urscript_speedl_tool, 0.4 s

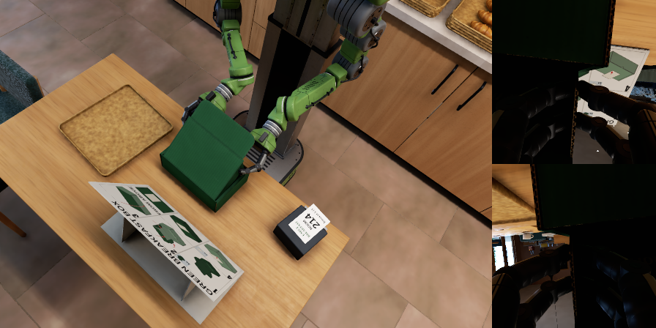R -68 960 635, -64 32 -69, 71 -8 -70, 0, tips 18 -7 144, 18 5 143, -18 6 143, -18 -6 144. L 100 960 495, -58 32 -75, 80 8 -59, 0, tips 18 7 143, 18 -5 143, -18 -7 143, -18 5 143. Base. Camera 1084, 11 88 47, 99 -12 0

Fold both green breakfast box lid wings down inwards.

speedl(in_tool([0.013, -0.001, -0.001, -0.03, -0.09, 0.00]), a=5) # right
rq_move(255) # right
set_thumb([0.000, 0.000, 0.000]) # right
set_index([0.000, 0.000, 0.000]) # right
set_middle([0.000, 0.000, 0.000]) # right
set_ring([0.000, 0.000, 0.000]) # right
speedl(in_tool([0.014, -0.003, 0.000, 0.03, -0.11, -0.01]), a=5) # left
rq_move(255) # left
set_thumb([0.000, 0.000, 0.000]) # left
set_index([0.000, 0.000, 0.000]) # left
set_middle([0.000, 0.000, 0.000]) # left
set_ring([0.000, 0.000, 0.000]) # left
set_base([0.000, 0.000, 0.000])
